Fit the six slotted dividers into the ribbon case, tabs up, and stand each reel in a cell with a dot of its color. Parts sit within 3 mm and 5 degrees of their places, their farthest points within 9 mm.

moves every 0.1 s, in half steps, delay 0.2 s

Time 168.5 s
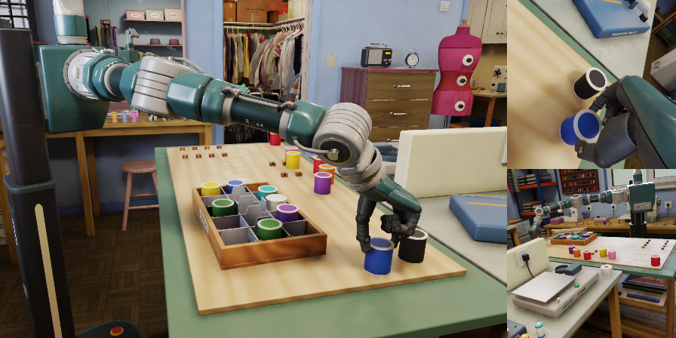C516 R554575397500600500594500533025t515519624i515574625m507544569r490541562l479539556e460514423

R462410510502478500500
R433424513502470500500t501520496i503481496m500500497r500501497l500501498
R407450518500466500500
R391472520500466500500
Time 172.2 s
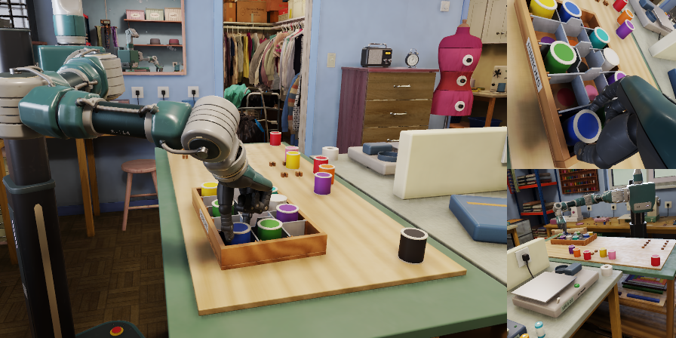C516 R494574408501600500547500588030t515516624i516578625m507545562r490543556l478542551e407520406

R508444522m500500506l501500504
R526442549m500501505r500500503l500500503
R542452576r500500502l500500502
R551470592500502500500r500500502
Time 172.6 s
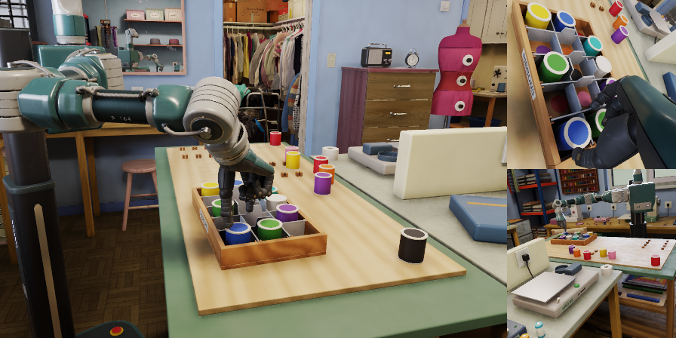C516 R495566410501600500547500588039t515509624i515584625m507543572r490541563l478540557e407518405

R552486596
R552496596r500500502l501500501
R552498596
R552498596500502500500l500499501
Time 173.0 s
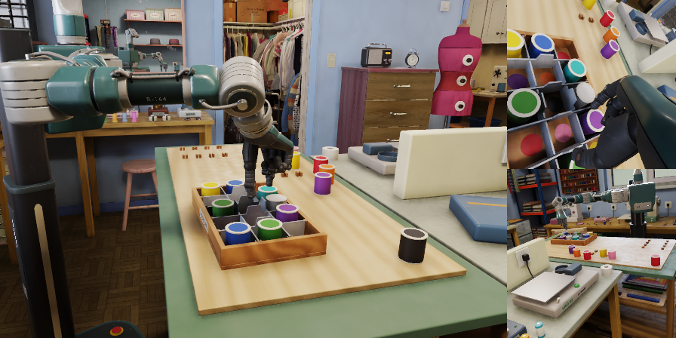C516 R506560428500600500548500588040t515509624i515584625m507544574r490541565l478540558e415514406

R552500596l500499501
R552500596
R553500594
R550498596500502500500
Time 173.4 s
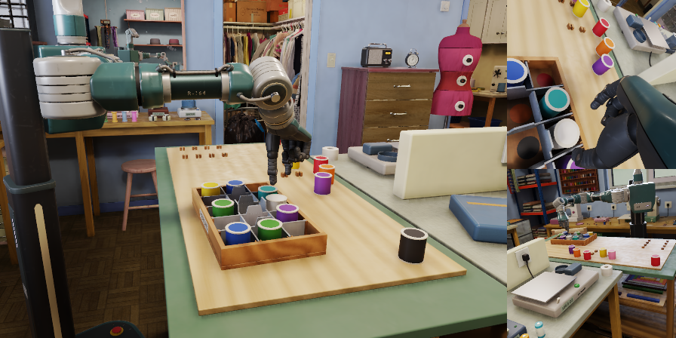C516 R517560448500600500549500587040t515509624i515584625m507544574r490541566l478539560e427513408

R550500596
R550500596
R551500594
R551498594
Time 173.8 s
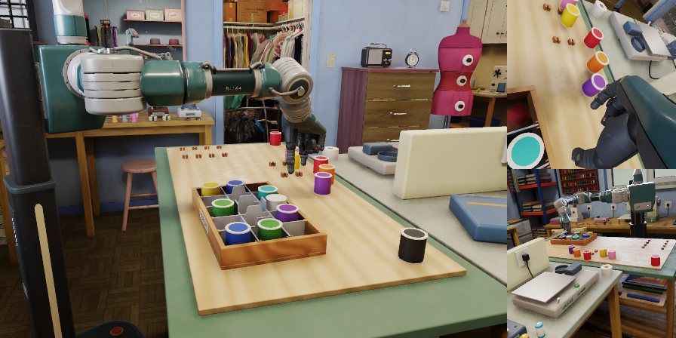C516 R528560468500600500549500587040t515509624i515584625m507544574r490541566l479539560e442512413

R551498594500502498500
R551498594
R551500594
R549502594
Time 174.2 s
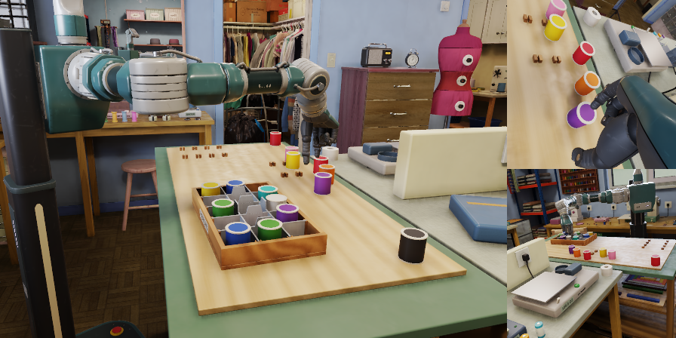C516 R540560487500600500550500587040t515509624i515584625m507544574r490541566l479539560e458513422

R545506589500502500500
R541510580
R532514562
R518518538
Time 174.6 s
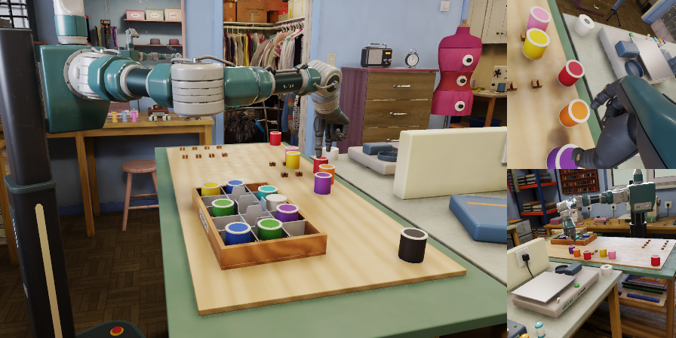C516 R551561506499600500551500586040t515509624i515584625m507544574r490541566l479539560e473515435

R507514517
R501508506
hold
hold
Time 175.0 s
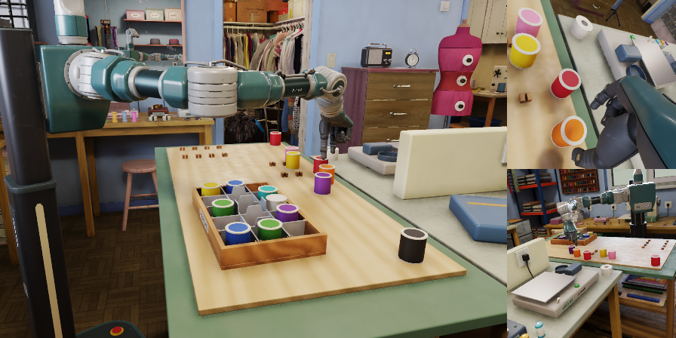C516 R555565513499600500551500586040t515509624i515584625m507544574r490541566l479539560e479517443

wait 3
R494498497
hold
hold
R496496501
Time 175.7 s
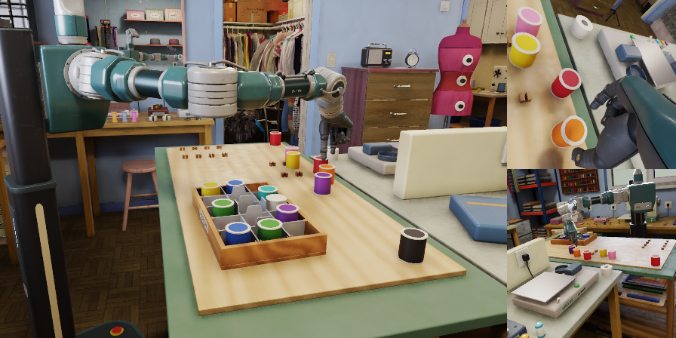C516 R555565513500600500551500586040t515509624i515584625m507544574r490541566l479539560e479517443

hold
R496500501
R498518500
R498536500
R498542502
R496538501
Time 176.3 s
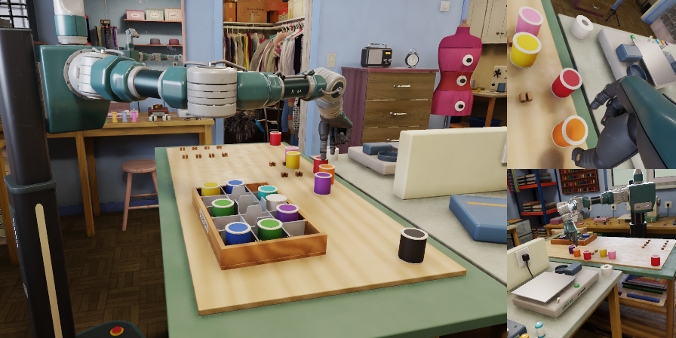C516 R555566513500600500551500586040t515509624i515584625m507544574r490541566l479539560e479517443

R496524499
R496512499
hold
R496500501
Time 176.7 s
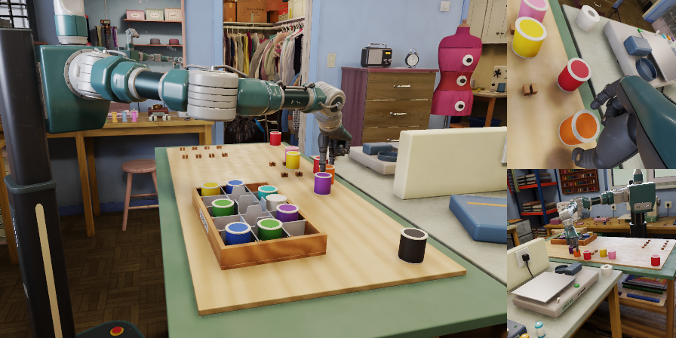C516 R555574513500600500551500586040t515509624i515584625m507544574r490541566l479539560e479519443

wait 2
R498500500t500502500i500498500
Rt500508500i500492500
Rt500512500i500488500
R496498501t500502500i500497500
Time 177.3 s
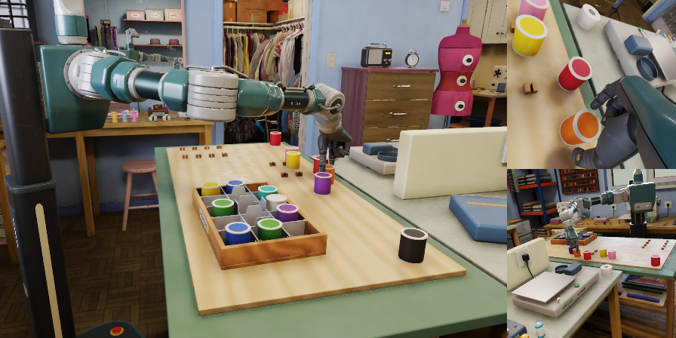C516 R555575513500600500551500586040t515509624i515584625m507544574r490541566l479539560e479519443

Rt501508499i501492499m500500499r500500498l500500498
Rt501515497i502485497m500500497r500500497l501500497
Rt501520496i502481496r500500497
R496494499m500500497r500500497l501501497
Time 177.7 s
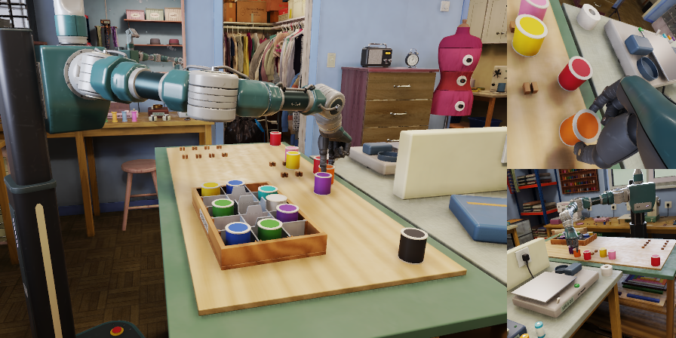C516 R555575513500600500551500586028t515517624i515575625m507544574r490541566l478539559e479519443

R496472499t501520496i502480495m500500497r500500497
R496444499t502520496m500500497r500500497l500500498
R487418492500502498500m500500497r500500497l500500498
R474410477m500500497l500500498
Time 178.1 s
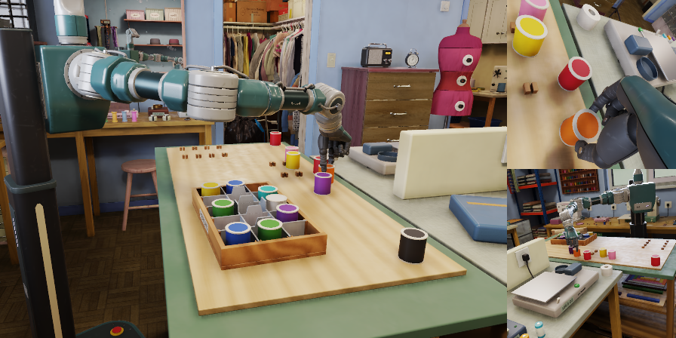C516 R555573513500600500551500586025t515519624i515574625m507544570r490541562l479540556e479519443

R451424455500502500500m500500497r500501497l500501498
R434450438
R424472426500502502500m500500497r500501498l500501498
R420486423e426492426
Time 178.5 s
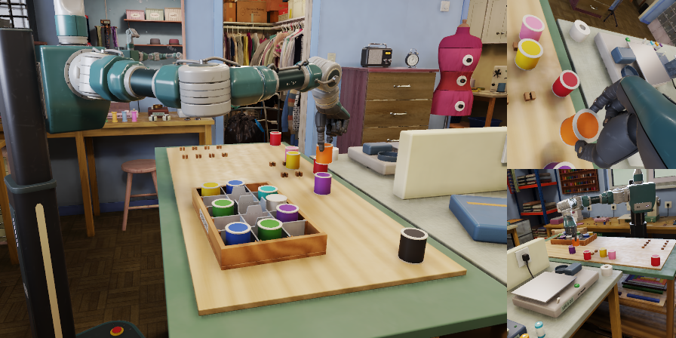C516 R550557508501600500552499585025t515519624i515574625m507544566r490541559l479540553e474515437

R418494425500502500500e419496431
R418498425500502500500m500501499r499501499l500501499e414498436
R420498425e410498444
R420498423500502502500e409496452
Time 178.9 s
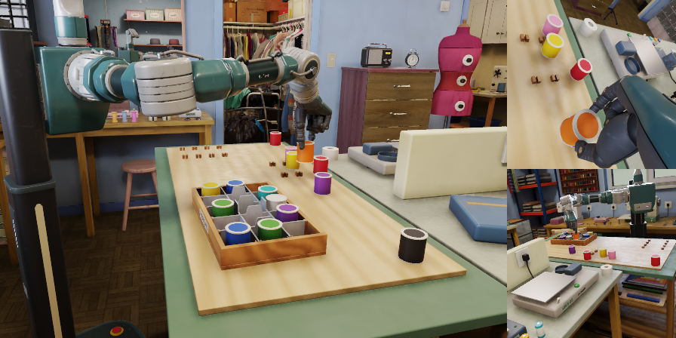C516 R534554493501600500553500585025t515519624i515574625m507544563r490542557l478541551e458513422

R420498423e404498457
R418498423500502502500e399502462
R420500425500502500500e398504470
R422502426e395508476
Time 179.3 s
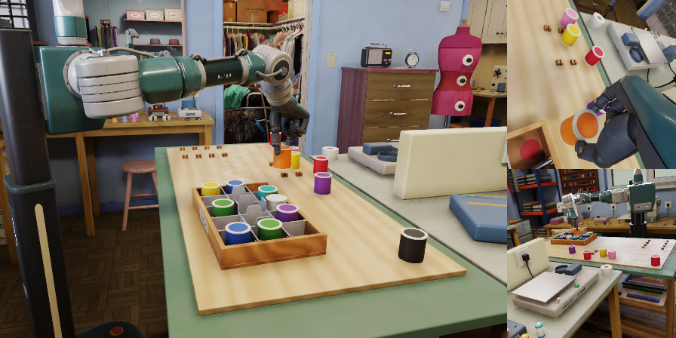C516 R517553477500600500554500584025t515519624i515574625m507545562r490542556l478542551e438513411

R428508433500502502500e407512484
R439510443
R458516462
R475516477500500500500
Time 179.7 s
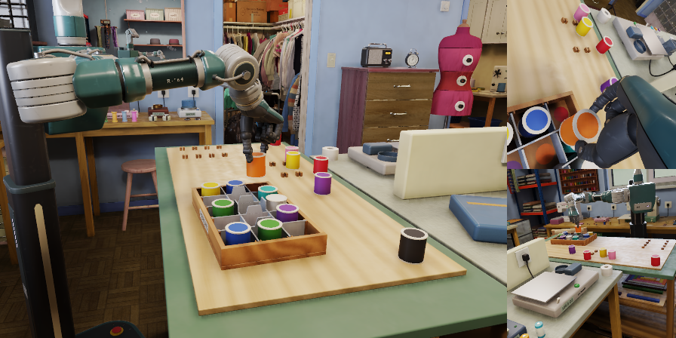C516 R501554461501600500556499583025t515519624i515574625m507545562r490542556l478542551e416514406

R491512492
R498504500
hold
hold
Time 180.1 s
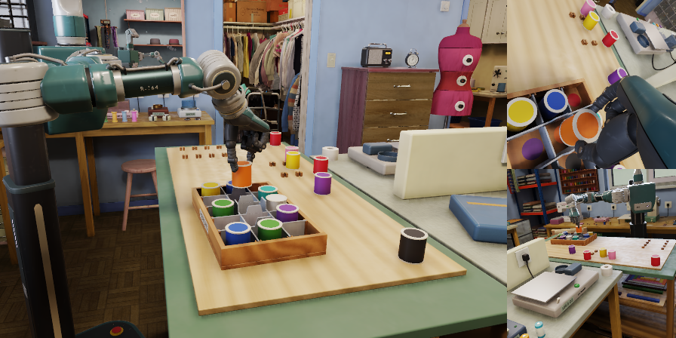C516 R495557455501600500556499583025t515519624i515574625m507545562r490542556l478542551e408516405

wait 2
R501500504
hold
R501500504
hold
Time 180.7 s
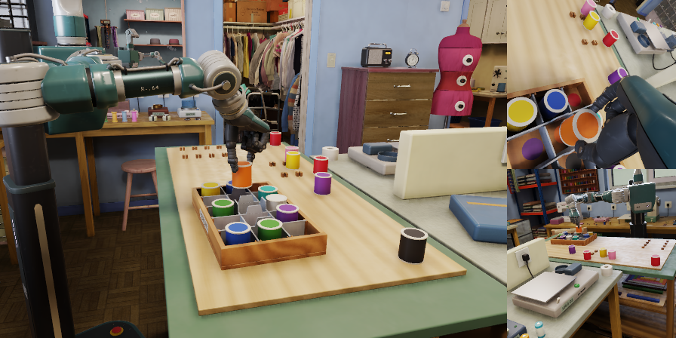C516 R495557455500600500556500583025t515519624i515574625m507545562r490542556l478542551e408516405

hold
hold
R500522502
R502548502
R502562502
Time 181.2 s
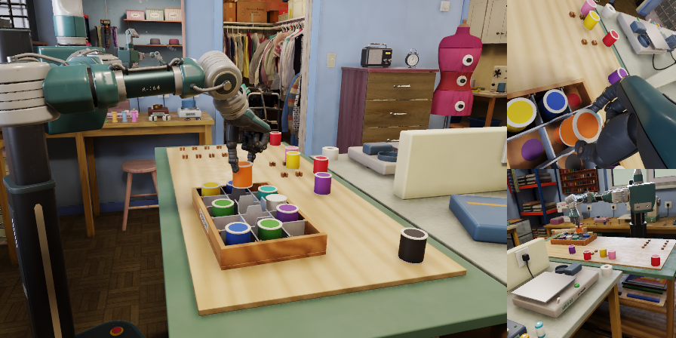C516 R495558455500600500556500583025t515519624i515574625m507545562r490542556l478542551e408516405

R500560502
R498548502
R498532502
R499518504
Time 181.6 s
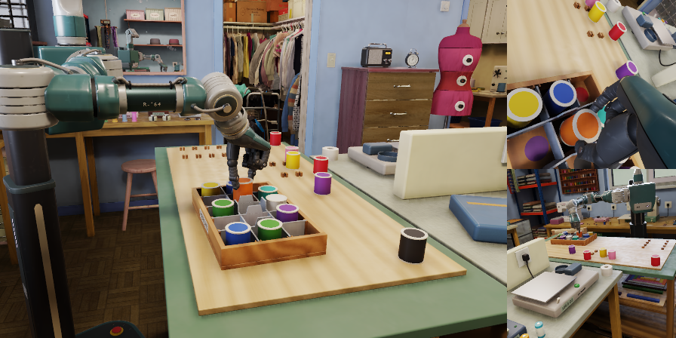C516 R496569455500600500556500583025t515519624i515574625m507545562r490542556l478542551e408517405

R499508504
R500504502
hold
hold
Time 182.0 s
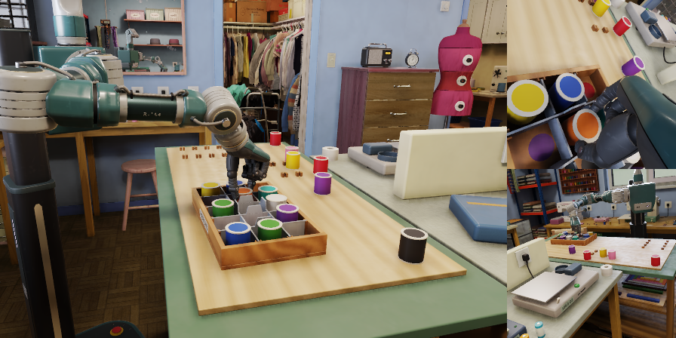C516 R496574455500600500556500583025t515519624i515574625m507545562r490542556l478542551e409518405

R500500502t501515497i502485497
R500498502t500505499i501495499
Rt500499500i500501500
Rt500499500i500501500
Rt500498500i500501500
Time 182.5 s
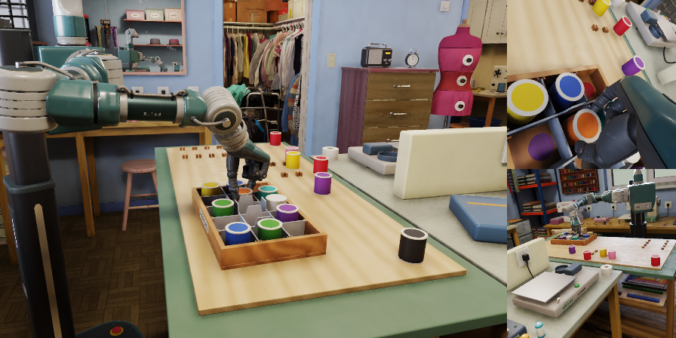C516 R496574455500600500556500583027t515518624i515575625m507545562r490542556l478542551e409518405

Rt500498500i500502500
Rt500494500i500506500m500499502r500499501l500499501
R499490504t500493500i500507500m500499506r501497503
R501464506i500506500r500499506l500499504
R506446521m500500506r500499505l501497505e518494501
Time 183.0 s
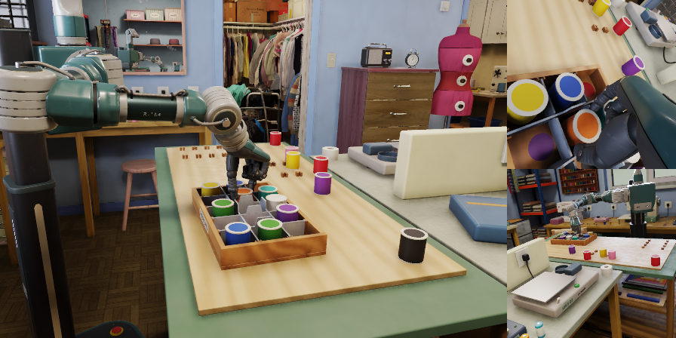C516 R496573455500600500556500583034t515513624i515580625m507544564r490542557l478541551e409518405

R519442554m500500506l501499506e542490501
R532454585r500500502e570488504
R539472600500498502500m499500503r500500502l500501503e590490509
R541488604r500500502l500500502
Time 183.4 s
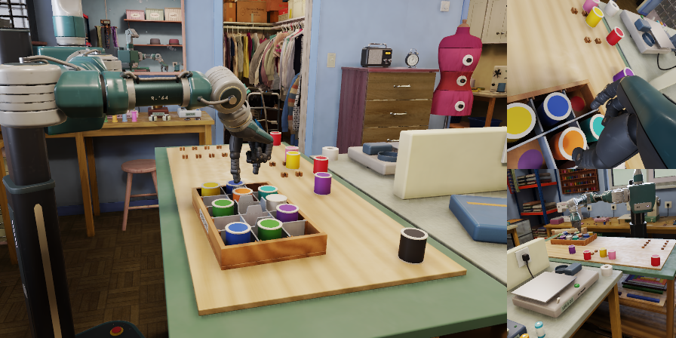C516 R498563462500600500556499583040t515509624i515584625m507544572r490540562l478539557e412516405

R540496606500498500500m500500501r500500502
R540498606r500500502
R540500606500498498500
R538500606l501500500
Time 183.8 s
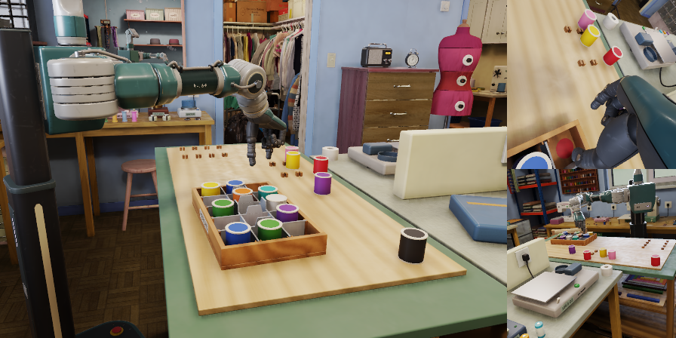C516 R507561483499600500555500584040t515509624i515584625m506544574r490540565l478539559e432513409

R539500604500498498500
R539498604
R539498604500498500500
R539500604
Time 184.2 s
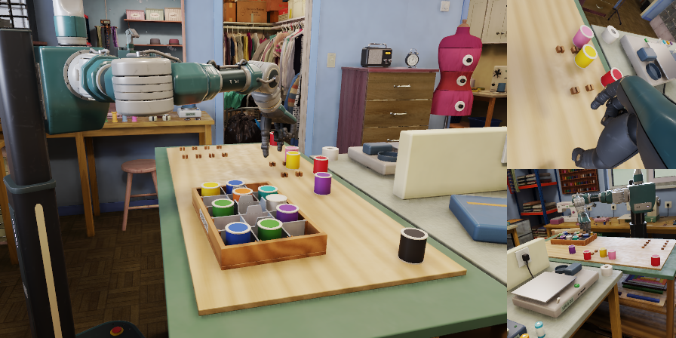C516 R516561505500600500554500584040t515509624i515584625m506544574r490540566l479539560e452513418

R539500604500498498500
R537498604
R537500604500498498500e567504585
R536504600e560498586
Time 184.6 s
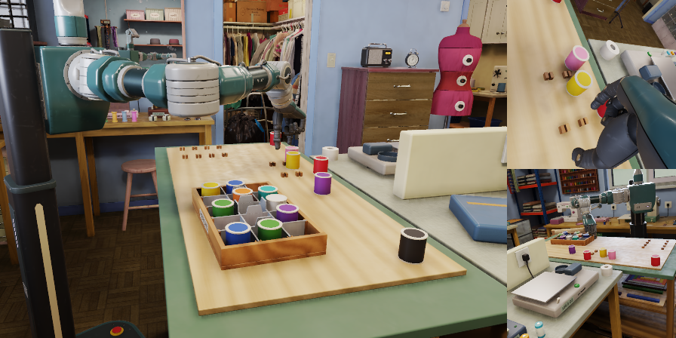C516 R525561527499600500552500585040t515509624i515584625m506544574r490540566l479539560e471515433

R533508589e547502581
R527512570500498498500
R515516545
R506518523
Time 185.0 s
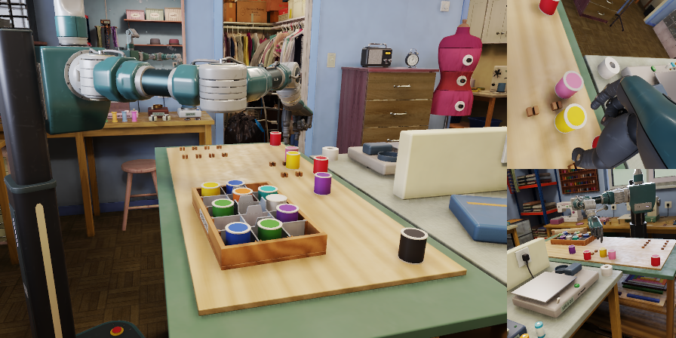C516 R533562547499600500552500586040t515509624i515584625m506544574r490540566l479539560e484516451

hold
hold
R496498501
hold
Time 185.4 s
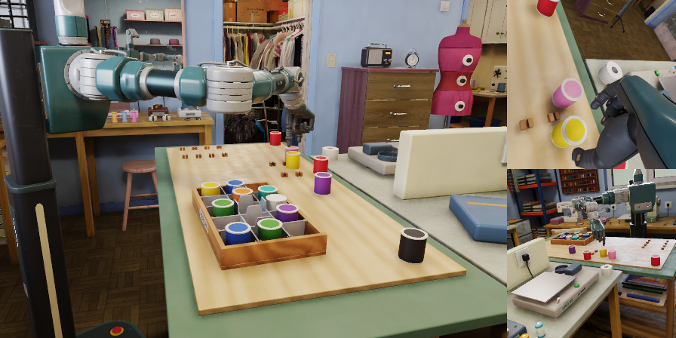C516 R535565551500600500551500586040t515509624i515584625m506544574r490540566l479539560e486517457

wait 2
R496498499
hold
R496498499
R496498499
hold
R496500499
R498514500
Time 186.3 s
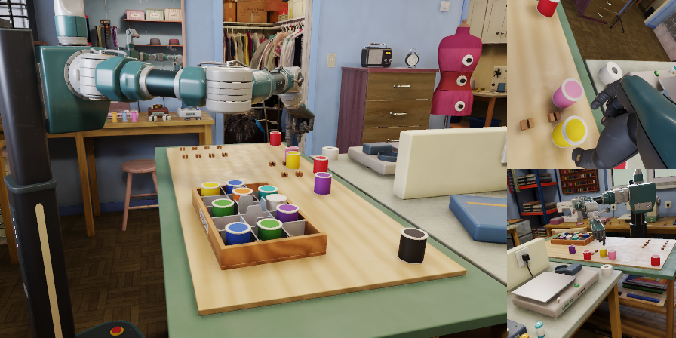C516 R535565551500600500551500586040t515509624i515584625m506544574r490540566l479539560e486517457

R498534500
R498542500
R496538501
R496526501
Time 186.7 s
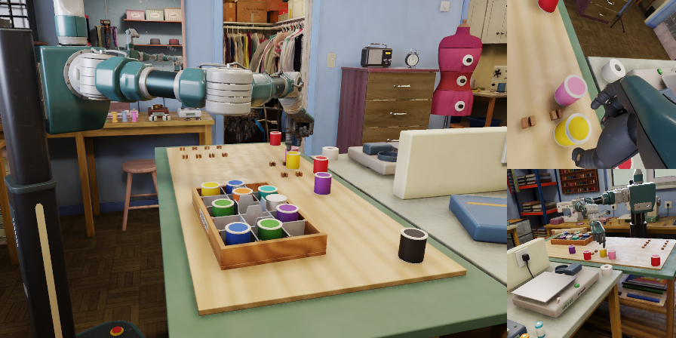C516 R535570551500600500551500586040t515509624i515584625m506544574r490540566l479539560e486518457

R496514501
hold
R496500499
hold
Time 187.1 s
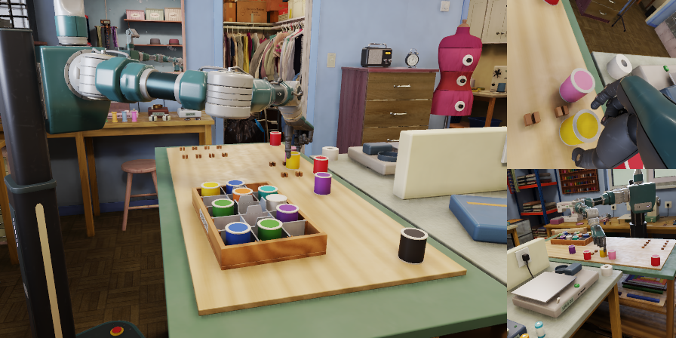C516 R535575551500600500551500586040t515509624i515584625m506544574r490540566l479539560e486520457

hold
R498500502t500502500i500498500
R498502502t500507500i500492500
Rt500512500i500488500
Rt501505500i501495500
R496498499t500499500
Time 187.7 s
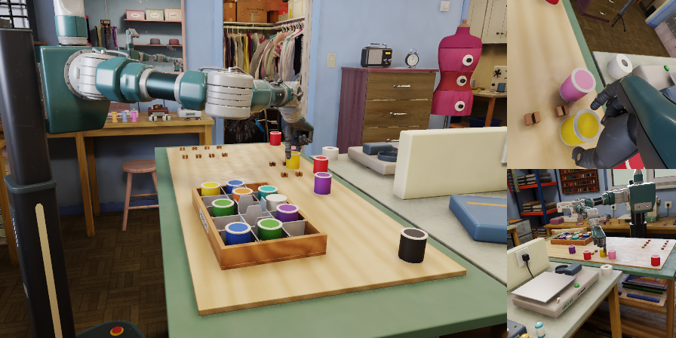C516 R535575552500600500551500586036t515512624i515581625m506544574r490540566l479539560e486520457

Rt501502500i501495500
Rt501511499i501487498m500500497r500501498l500500498
R498494500t502519497i502480496r500500497
R498470500t501519497m500500497r500500497l501500497
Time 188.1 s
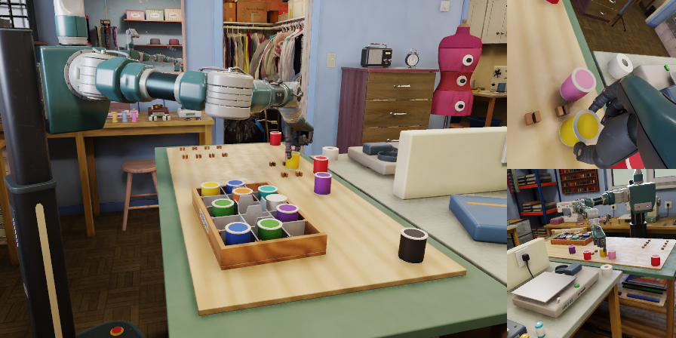C516 R535575551500600500551500586028t515516624i516574625m506544574r490540566l479539560e486520457

R496440497t501521496i502480496m500500497r500500497
R494414487m500500497r500500497l501500498
R493404468i502480495m500500497r500500497l500500498
R493418436t501520496i502481495m500500497r500500497l500500498
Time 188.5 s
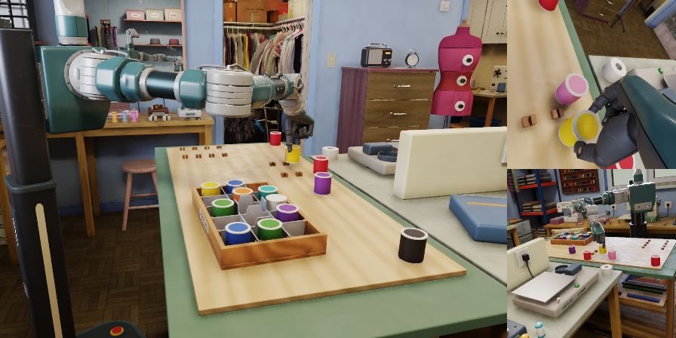C516 R535567551500600500551500586026t515518624i515573625m506544570r490540562l479539556e486519457

R490444407500498500500t501518496i502482495m500500497l500500498
R489470390t501517497i502484496m500500497r500501497l500501498
R489484386m500500497l500501498
R487494386t500518496m500501498l500501498
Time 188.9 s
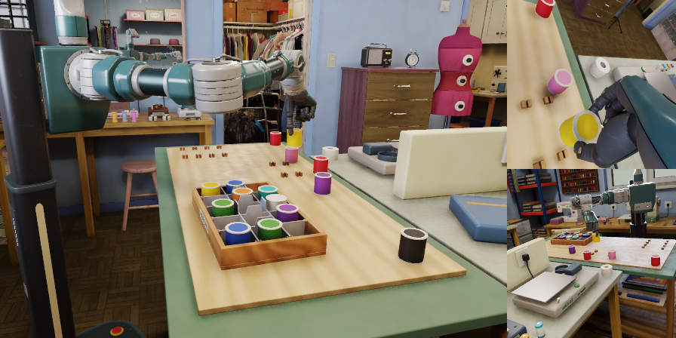C516 R534553536501600501551499586026t515518624i515572625m506544566r490540559l479540554e481515447

R487498386
R487498386500498500500t500519496i502483496m500501499r500501499l500501499
R489498386
R489498386t501519496i502481495r499502499
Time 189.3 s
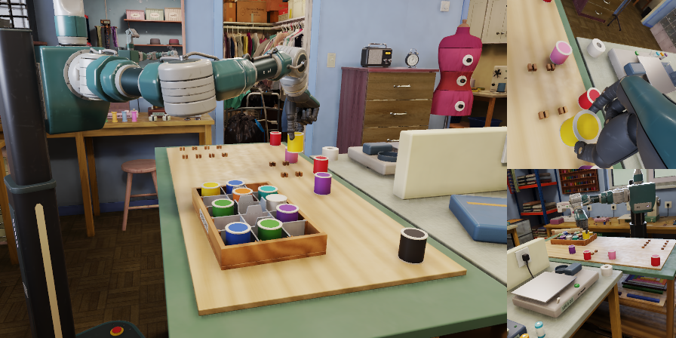C516 R531552512501600500550499586026t515518624i515573625m506545563r490541557l478541551e469514431

R489498386498498502500
R487498386
R487498386
R488498384500498500500
